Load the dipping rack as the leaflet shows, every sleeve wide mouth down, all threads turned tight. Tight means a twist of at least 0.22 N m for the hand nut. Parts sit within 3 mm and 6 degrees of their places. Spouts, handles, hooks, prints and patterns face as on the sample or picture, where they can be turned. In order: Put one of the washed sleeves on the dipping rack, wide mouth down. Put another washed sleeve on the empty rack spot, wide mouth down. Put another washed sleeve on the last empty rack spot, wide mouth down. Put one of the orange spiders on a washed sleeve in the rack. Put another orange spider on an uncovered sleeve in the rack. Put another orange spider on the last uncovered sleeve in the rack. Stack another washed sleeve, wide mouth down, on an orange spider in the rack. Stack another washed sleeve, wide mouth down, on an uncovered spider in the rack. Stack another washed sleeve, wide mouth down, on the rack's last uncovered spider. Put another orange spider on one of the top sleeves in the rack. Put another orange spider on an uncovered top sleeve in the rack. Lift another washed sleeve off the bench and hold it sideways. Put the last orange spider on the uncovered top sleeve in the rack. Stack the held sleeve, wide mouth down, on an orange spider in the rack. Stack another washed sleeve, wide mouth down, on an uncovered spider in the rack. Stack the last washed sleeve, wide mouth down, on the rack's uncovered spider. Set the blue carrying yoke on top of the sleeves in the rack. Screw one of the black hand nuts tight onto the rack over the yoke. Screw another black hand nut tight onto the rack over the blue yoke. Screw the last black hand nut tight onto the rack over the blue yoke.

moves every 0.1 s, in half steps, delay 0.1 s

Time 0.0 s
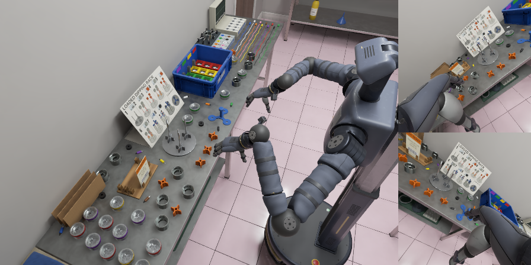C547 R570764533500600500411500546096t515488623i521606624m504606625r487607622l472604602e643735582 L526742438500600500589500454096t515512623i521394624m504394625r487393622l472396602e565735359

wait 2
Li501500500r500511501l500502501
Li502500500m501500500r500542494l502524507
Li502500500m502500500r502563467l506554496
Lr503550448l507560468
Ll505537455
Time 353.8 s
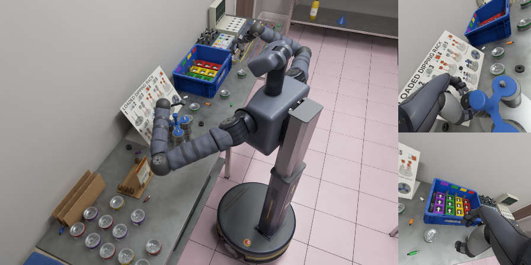C547 R549748633493600494437500578042t515518625i524575626m506575625r490540566l478539560e640736610 L447780532500600500529500404040t515481624i524425625m506426625r490460565l479461559e453744429

L500500500r500500501l500500501
hold
L498502501
L498502501
hold
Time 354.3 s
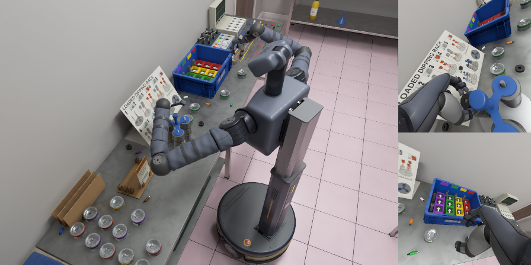C547 R549748633493600494437500578042t515518625i524575626m506575625r490540566l478539560e640736610 L446780532501600500529500404040t515481624i524425625m506426625r490460566l479461560e453744429

hold
L501500497t500496500i500505500m500505500
L501500496
Lt500496500i500505500m500505500
L499498498501502502500t500496500i500505500m500505500
Li500505500m500505500
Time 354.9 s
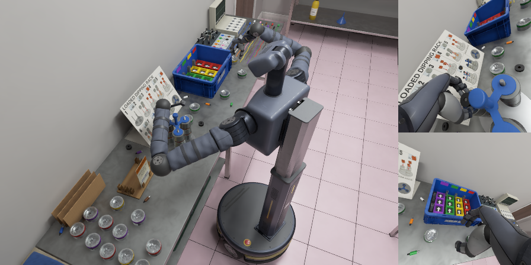C547 R549747633493600494437500578042t515518625i524575626m506575625r490540566l478539560e640736610 L446780531500600500529500404031t515478624i524431625m506431625r490460566l479461560e453744429

L500500500500502500500t499502500i500505500m500501500
L500500500500510500500t500494499i499503499m500503499
L500500500500522500500t501481495i498507497m499508496r500500498l500500498
L501500497500538500500t502470491i498512496m499513495r500500497l501500497
L502498499500552500500t502469489i498514495m499514494
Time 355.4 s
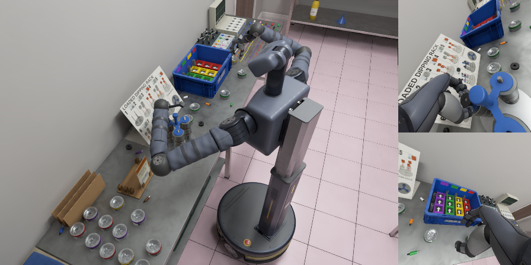C547 R549747633493600494437500578042t515518625i524575626m506575625r490540566l478539560e640736610 L446780531500600500513500401026t516475624i523433625m506434625r490460564l479461558e453744429

L502498499502560499500t501471490i498516495r500500497l501499497
L504498499502562499500i499517495r500500497
L504498499500560500500t499472490i499517495l500500498
L506498498500560500500r500500497l500500498
L506498498500552500500
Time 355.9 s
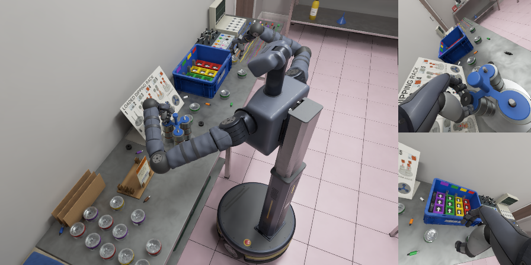C547 R549748633493600494437500578042t515518625i524575626m506575625r490540566l478539560e640736610 L446780531500600500459501409025t518474624i524433625m504435625r491460560l479460554e452746435

L504498499500540500500t498472490r500499497l500499498
L503498497500522500500
hold
Lt497472490m501513495r499499499l500499498
hold
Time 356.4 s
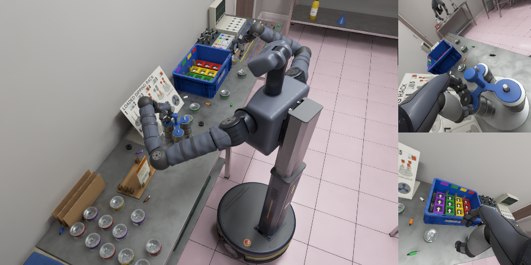C547 R549748633493600494437500578042t515518625i524575626m506575625r490540566l478539560e640736610 L446780531500600501443501418024t518474624i524433625m504435625r491459557l479459552e451747438

L502498499500500500500
Lt497472490r500499499
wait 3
Lt496472490r500499500
hold
hold
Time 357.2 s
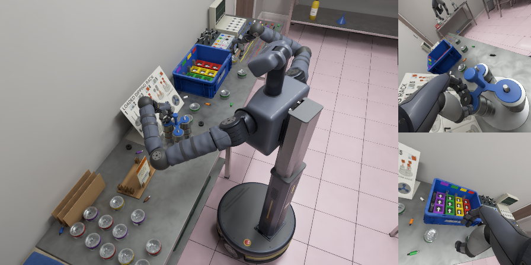C547 R549748633493600494437500578042t515518625i524575626m506575625r490540566l478539560e640736610 L446780531501600501444501417025t517474624i524433625m505435625r490457556l478458551e451747438

L502498499500500500500t498474491i498515495
L502498499498494501500t498487497i499507498m501506498
L504498499498486501500t501500500i499500500m499500500
L502498499500474500500t500501500i500498500m500499500
L498500501500462500500t501502500i500497500m500497500
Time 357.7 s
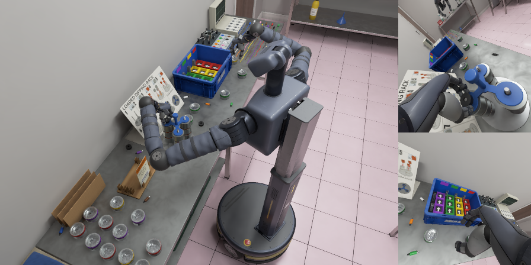C547 R549748633493600494437500578042t515518625i524575626m506575625r490540566l478539560e640736610 L447780531500600500453500412029t516476624i524432625m504433625r490457556l478458551e452746436

L498500501500440500500t501502500i500496500m500496500
L500500500500420500500t500505500i500494500m500493500r500502502l500501501
L500500500500410500500i500496500m501494500r500502504l500501503
L500498500500414500500t499502500r500503504l501502506
L500498500502446499500m501499500r500501506l500500504
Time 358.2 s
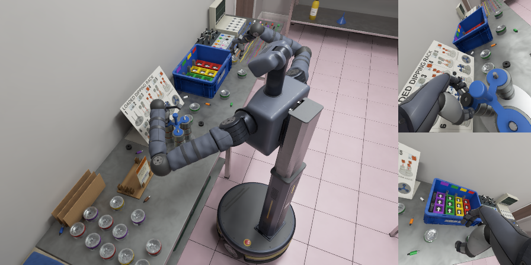C547 R549747633493600494437500578042t515518625i524575626m506575625r490540566l478539560e640736610 L446780531500600500513500401040t516481624i524426625m505426626r490459559l478460553e453744429

L500498500503480501500i499500500m501500500l500501502
L500500500t499500500r500499503l500500502
L500500500500500500500r500500502
Lt499496500i500504500m500505500r500500502l501500503
L500500500497500499500t500495500i500505500
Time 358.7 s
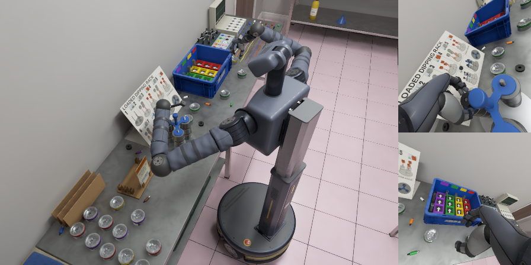C547 R549747633493600494437500578042t515518625i524575626m506575625r490540566l478539560e640736610 L446780531500600501529501404040t515481624i523426625m506426625r490460565l478460558e453744428

Lt500495500i500505500m500505500
Lt500496500i500505500m500505500
Lt500501500i500505500m500505500
Li500505500m500506500
L500500500500504500500t500493498i500503499m500503498
L500500500500512500500t502480495i499507498m500507497r500500498l500500498
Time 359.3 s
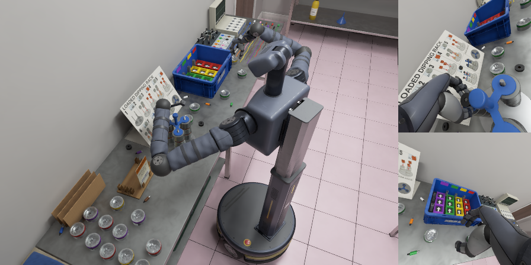C547 R549748633493600494437500578042t515518625i524575626m506575625r490540566l478539560e640736610 L446780531500600500529500404029t515478624i524434626m506434626r490460566l479461559e453744429

L501500497500522500500t503469490i498512496m500512494r500500497
L502500499500538500500t503468489i498514495m500513494l500500497
L503500501499552498500t501469489i498516495m500514494r500500497
L504500501499560498500t499470489r500500497l501499498
L504500499500562500500t498470489r500500497l501499498
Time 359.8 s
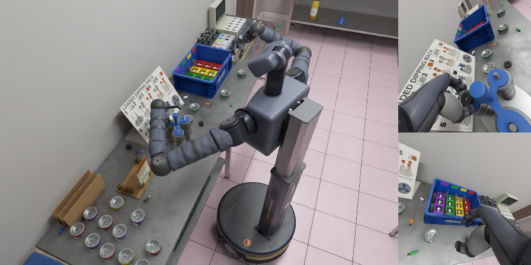C547 R549747633493600494437500578042t515518625i524575626m506575625r490540566l478539560e640736610 L446780531500600499503499400025t519474624i523433625m506435625r490460563l479461556e453744429

L506500498500562500500t497470489r500500497l500499498
L508500497499560498500
L509498497499552498500m499512495r500499497l500500498
L509498495500540500500
L509498495500524500500t497470489l500499498
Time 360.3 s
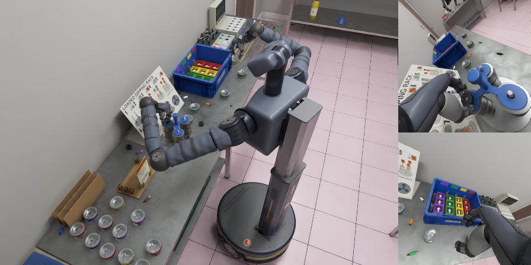C547 R549748633493600494437500578042t515518625i524575626m506575625r490540566l478539560e640736610 L446780532501600500449500414025t518474624i523432626m506436625r491459558l479459553e451747438

Lr499499499
hold
hold
L503498497500500500500t496471489r500499499l500500499
hold
L503498497
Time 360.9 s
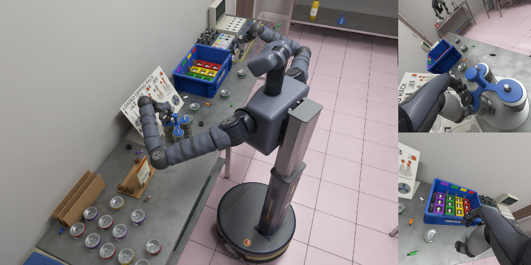C547 R549748633493600494437500578042t515518625i524575626m506575625r490540566l478539560e640736610 L446780532501600500444501417025t517474624i523432626m505436625r490458556l478458551e451747439

hold
L502498499500500500500
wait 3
L502498499500500500500
hold
Lt496471489
hold
Lt497477493i499514496m501509497
L505498496498498501500t500491498i500505499m500503499
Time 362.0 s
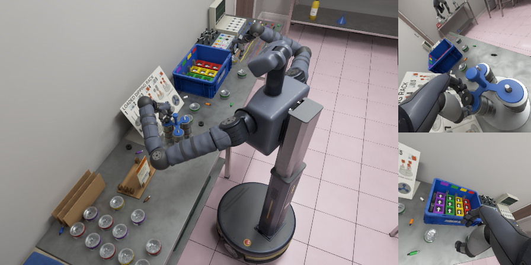C547 R549748633493600494437500578042t515518625i524575626m506575625r490540566l478539560e640736610 L446780532501600501445501416024t514474624i523432626m505436625r490457556l478458551e451747439

L507500495498490501500t501501500i500499500m500499500
L505500496498478501500t501502500i500498500m499498500
L503500497498464501500t501502500i500497500m500497500
L501500497498442501500t502503500i500496500m500497500
L500500500500422500500t501505500i500495500m501493500r500502503l500501501
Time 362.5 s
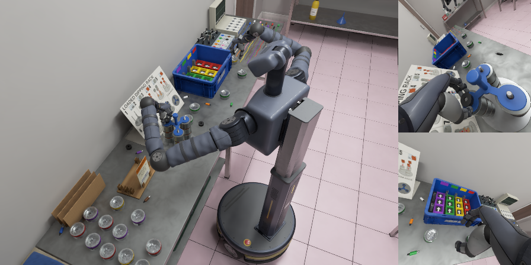C547 R549748633493600494437500578042t515518625i524575626m506575625r490540566l478539560e640736610 L446780531500600499459500409030t514477624i524430626m505433625r490457556l478458551e452747436

L500500500500410500500m501493500r500502506l501502505
L500498500500412500500t500502500m501496500r500501505l500501504
L501498502503442501500r500500503l501501506
Lr500500502
L498500501500496500500r500500502l501501504
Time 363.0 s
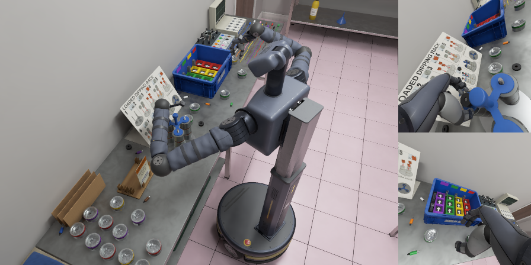C547 R549748633493600494437500578042t515518625i524575626m506575625r490540566l478539560e640736610 L447780531500600500529500404041t515481624i524425626m506426625r490459562l478460557e453745429

Lr500500502l500500502
Lt500497500i500504500m500504500r500500503
Lt500495500i500506500m500505500
L501500497i500506500m500505500
Lt499496500i500506500m500505500
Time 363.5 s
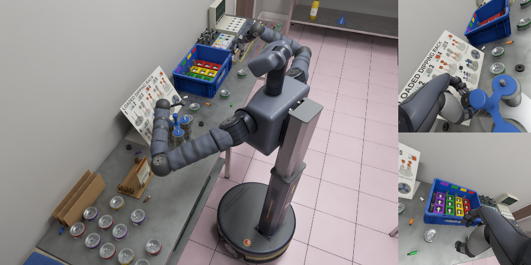C547 R549748633493600494437500578042t515518625i524575626m506575625r490540566l478539560e640736610 L446780531500600500529500404035t516479624i524429626m506429625r490459565l478461559e453745429

Lt500502500i500506500m500505500
Li500502500m500505500
L500500500497502499500t500495499i499504499m500502499
L502500499497510499500t501482496i498510497m500507497r500500498l501500498
L501500497500520500500t502471491i498515495m500512494r500500497
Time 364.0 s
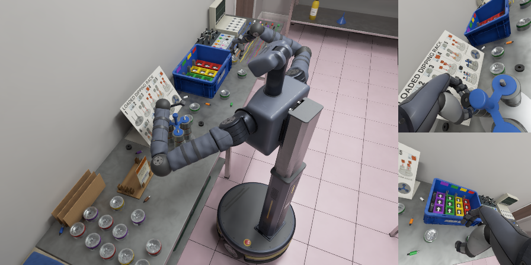C547 R549748633493600494437500578042t515518625i524575626m506575625r490540566l478539560e640736610 L446780531501600499528499404028t515477624i524434626m506434625r490459566l478461559e453745429

L501500497502536499500t502474492l501500497
L502500499502552499500t501473491i498516494m500513494r500500497
L504498501500560500500t499472490i498518494r500500497l500500498
L506498500500562500500r500500497l500500498
L508498497500562500500t497473491r500500497l500500498
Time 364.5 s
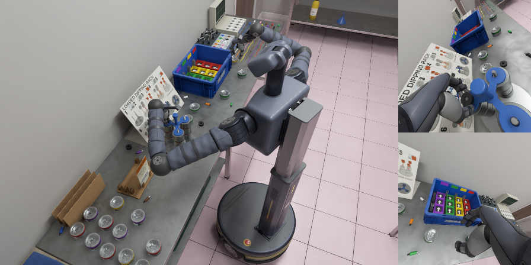C547 R549748633493600494437500578042t515518625i524575626m506575625r490540566l478539560e640736610 L446780531500600499488499401025t519474624i524433626m506436624r490460561l479461556e453745432

L509498497499562498500
L511498494499554498500m499510496r500499497l500499498
L511498494499544498500
L507498495500526500500t496472490m500510496l500499498
L507498495500512500500
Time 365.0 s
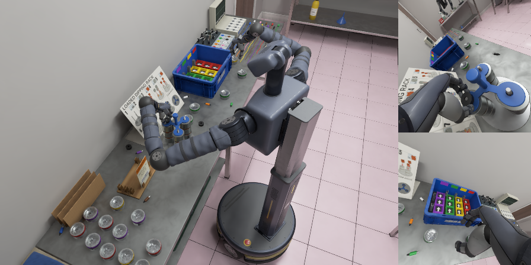C547 R549748633493600494437500578042t515518625i524575626m506575625r490540566l478539560e640736610 L446780531501600499446500416024t519474624i525433626m505436624r490459557l479460553e451747439

Lt495473490r499499499l500499499
hold
L501498497500500500500
Lt494473490r500499499
hold
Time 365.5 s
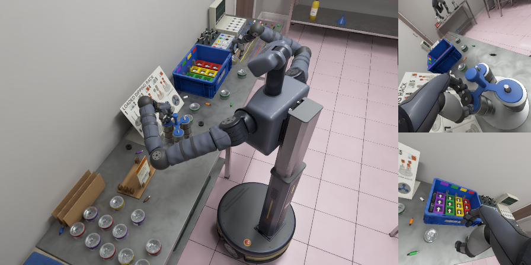C547 R549748633493600494437500578042t515518625i524575626m506575625r490540566l478539560e640736610 L446780531500600500445500417024t519474624i525433626m505436624r490458556l478459551e451747439

hold
L500500500500500500500t493473490
hold
hold
Lt492473490
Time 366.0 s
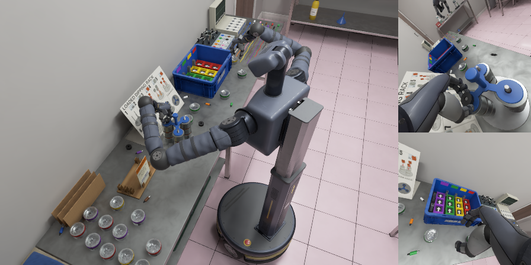C547 R549748633493600494437500578042t515518625i524575626m506575625r490540566l478539560e640736610 L446780531500600500446500416024t519474624i525433626m505436624r490457556l478458551e451748439

hold
L503498497500500500500t495486496i498509497m501505498
L505498496498494501500t501500500i500501500m500501500
L505498496497484499500t501501500i500499500m500499500
L503498497499472498500t501502500i500497500m500498500
L501500497500452500500t500503500i500496500m500497500
L499500498499428503500t499506500i500493500m500493500r500501502l500501502
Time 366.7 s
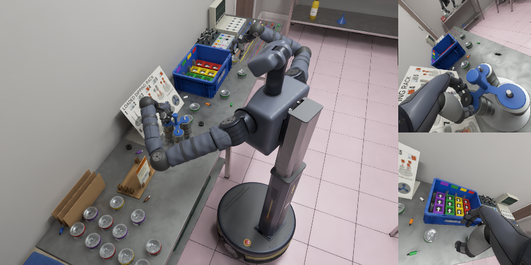C547 R549748633493600494437500578042t515518625i524575626m506575625r490540566l478539560e640736610 L446780531501600499460500408030t519477624i525431626m505433625r490457556l478458551e452747434

L500500500500414500500t498505500i499495500m501492500r500502506l500501504
L501498502500410500500t497502500m501495500r500502506l500501503
L501498502500428500500i499500499r500500502l501502503
L501498502503464501500r500501503l501502503
Lr500501503l501501503
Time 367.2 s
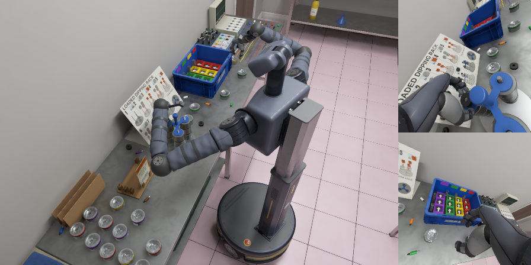C547 R549747633493600494437500578042t515518625i524575626m506575625r490540566l478539560e640736610 L446780531501600499525499403041t516481624i524425626m506425625r490459561l478460555e453745429

hold
Lr500500502l500500502
hold
L500500500r500499502
L501500497
hold
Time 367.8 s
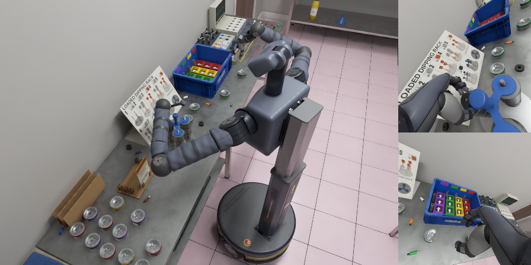C547 R549748633493600494437500578042t515518625i524575626m506575625r490540566l478539560e640736610 L446780531500600500529500404040t516481624i524426625m506425625r490460566l478461559e453745429

hold
hold
L499500503t499496500i500504500m500504500
hold
Lt500496500m500504500
Lt500497500i500504500m500504500
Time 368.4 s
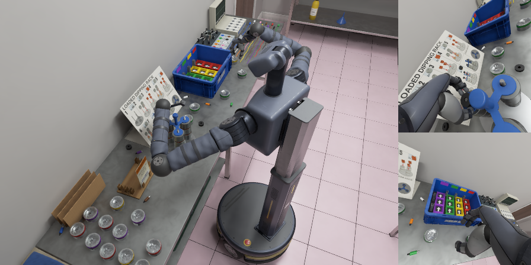C547 R549748633493600494437500578042t515518625i524575626m506575625r490540566l478539560e640736610 L446780531500600500529500404035t515478624i524428625m506428625r490459566l478461559e453745429

Lt500501500m500504500
L500500500500502500500i500503500m500504500
L500500500500510500500i500504500m500504500
L500500500500522500500i500499500m500502500
L502500499500538500500t501489498i499504499m500504498r500500499
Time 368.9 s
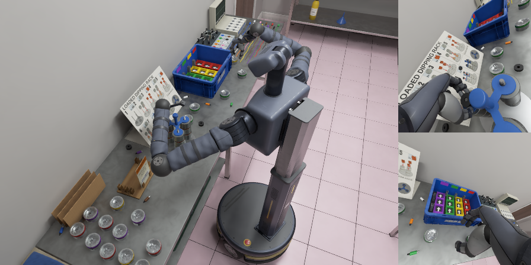C547 R549748633493600494437500578042t515518625i524575626m506575625r490540566l478539560e640736610 L446780531500600500526500403030t515478624i524432625m506434625r490459566l478461559e453745429

L504500499500552500500t502477494i498509497m500509496r500500497l501499498
L504498499500560500500t503470490i498514496m500513494
L504498499500562500500t501472491i498514496r500500497l501499497
L506498500499562498500t498473491i499516496m500514495r500500497
L508498499499560498500t495473491i499517495r500500497l500500498
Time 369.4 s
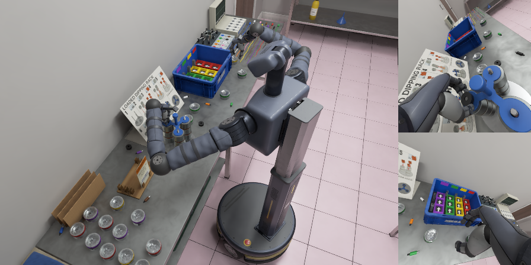C547 R549748633493600494437500578042t515518625i524575626m506575625r490540566l478539560e640736610 L446780531500600500481500402024t521473624i523432625m506436624r490459563l479460557e453746432

L510498498500552500500t492474490m500512495r500500497l500500498
L509498497500540500500
L509498495500524500500t490473490r500499497l500499498
hold
Lt488473490r500499497l500499498
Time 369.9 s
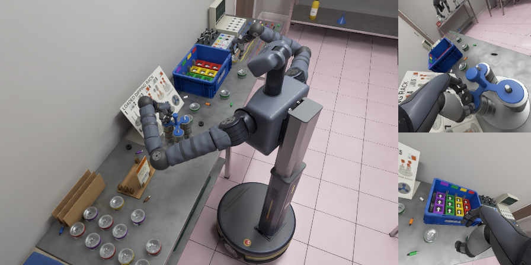C547 R549748633493600494437500578042t515518625i524575626m506575625r490540566l478539560e640736610 L446780532500600500445500416023t523473624i524432625m504437624r490459559l479460554e451748439

L509498495499504498500
Lt487473490r499499498l500499498
hold
L504498499500500500500
Lt498475491r500499500
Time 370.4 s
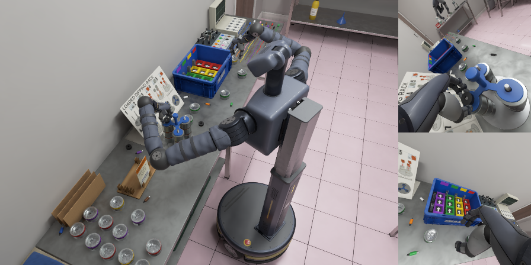C547 R549748633493600494437500578042t515518625i524575626m506575625r490540566l478539560e640736610 L446780532501600500445501417023t512472624i524432625m504437624r490458556l478458551e451748439

hold
hold
Lt498478493i498514496m501509496
L507498495498504501500t499491498i499506499m501504499
L509498495t500501500i500499500m500499500
L511498494498504501500t500502500i500498500m500498500
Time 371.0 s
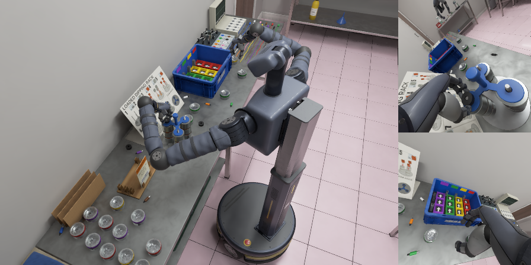C547 R549748633493600494437500578042t515518625i524575626m506575625r490540566l478539560e640736610 L446780532500600500445500417024t512473624i524431626m505437625r490457556l478458551e451748439

Lt500502500i500497500m500497500
Lt500503500i500496500m500497500
Lt502507500i500494500m500492500r500502503l500501503
Lt503506500i500497500m501491500r500503504
Lt502504500m502493500r500502506l501502506
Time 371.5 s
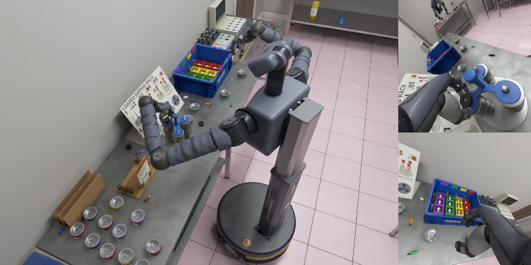C547 R549747633493600494437500578042t515518625i524575626m506575625r490540566l478539560e640736610 L447780531500600500443500418035t512479624i524426625m504430625r490458557l478459551e451748439

Lt501501500m502498500r500500504l500501504
Lt501500500r500500503l500500503
Lm500501500r500500502l500500502
L500498500r500500502
L500482500500498500500r500500502
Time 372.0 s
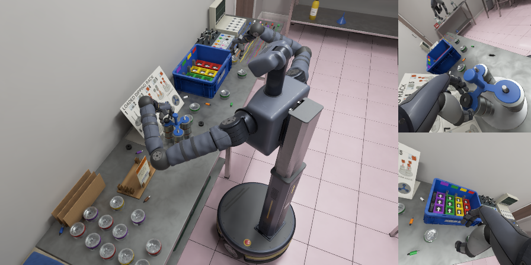C547 R549748633493600494437500578042t515518625i524575626m506575625r490540566l478539560e640736610 L447780531500600500443500417042t515482624i524425625m506425625r490460564l478460558e451748439

L497462499500494500500r500500502l501500501
L491450493498482501500
L481448483498472501500
L467452474498466501500l500501501
L454456466499464503500
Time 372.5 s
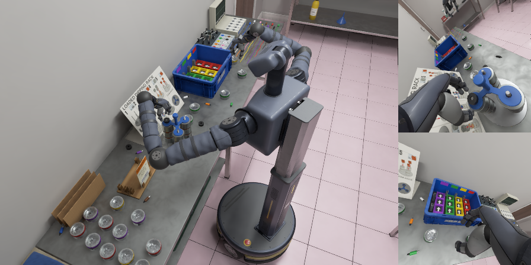C547 R549748633493600494437500578042t515518625i524575626m506575625r490540566l478539560e640736610 L444769529500600499457499410042t515482624i524425625m506425625r490460566l479460559e451744437

L442462462501462502500
L434470458500462500500t500502500i500497500m500497500
L429478457498464501500t500504500i500495500m500495500
L426486459499464503500
L423498464499464503500
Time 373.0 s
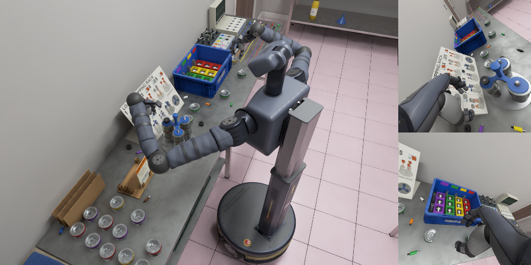C547 R549747633493600494437500578042t515518625i524575626m506575625r490540566l478539560e640736610 L427761518499600498490498401048t515485624i524421625m506421625r490460566l478461560e452738428

L423508470501464502500
L426518478501464502500
L428528483501464502500e501500497
L433540492501464502500e498502505
L438548499501464502500
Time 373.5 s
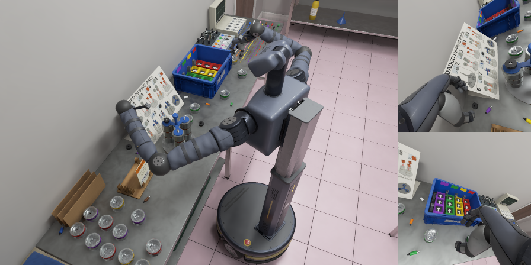C547 R549747633493600494437500578042t515518625i524575626m506575625r490540566l478539560e640736610 L407765511499600498524498403051t515486624i524420625m506420625r490460566l478461560e453737425

L446558509501464502500
L452566513500464500500
L458572519500464500500
L464578524501462502500
L473582525501462502500
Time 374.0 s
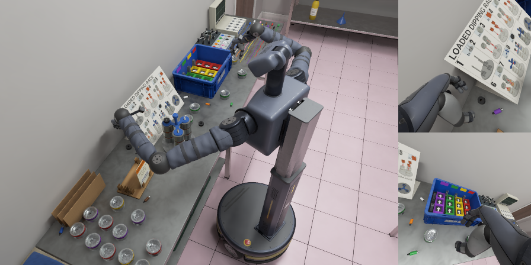C547 R549748633493600494437500578042t515518625i524575626m506575625r490540566l478539560e640736610 L392784515500600498558499419051t515486624i524420625m506420625r490460566l478461560e452743432

L481582524501464502500
L487580522501466502500
L491576516501466502500
L497562510503474501500
L501548502502486499500
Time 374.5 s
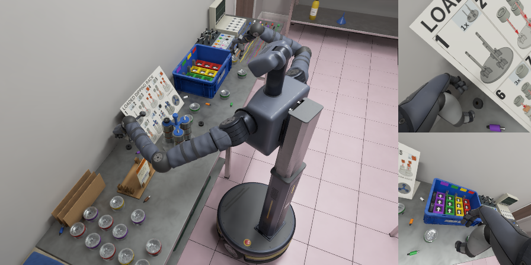C547 R549748633493600494437500578042t515518625i524575626m506575625r490540566l478539560e640736610 L389805520500600499580500440051t515486624i524420625m506420625r490460566l478461560e453752438

L500528500500494500500
L500510500
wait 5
L500498500
hold
hold
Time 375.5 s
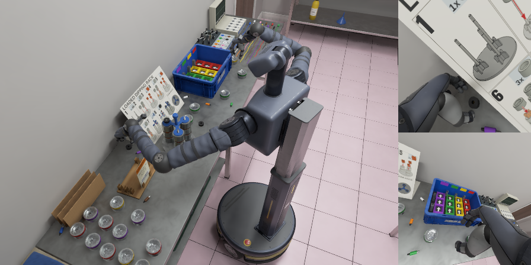C547 R549748633493600494437500578042t515518625i524575626m506575625r490540566l478539560e640736610 L389808520500600499582500442051t515486624i524420625m506420625r490460566l478461560e453754439

hold
L495518498e499500504
L490536497502498499500t500496500i500504500m500504500e501506508
L493546498t500495500i499502500m500502500
L498544501t501486499i499506499m500506499r500500498l501499498
L500538500t500498500i500502500m500502500r500501500l501500500
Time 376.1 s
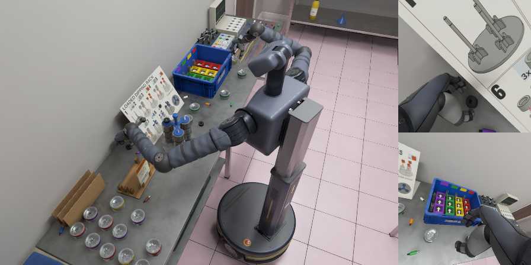C547 R549748633493600494437500578042t515518625i524575626m506575625r490540566l478539560e640736610 L387817519501600500582500443041t515480624i523424625m506423625r490460566l479461559e454756441

L500526500t500492499i500506499m500505499r500500498l500500498
L502514499t499506501i500499501m500499501r500500501l500500501
Lt500505501
hold
Lt500496500i500505500m500505500
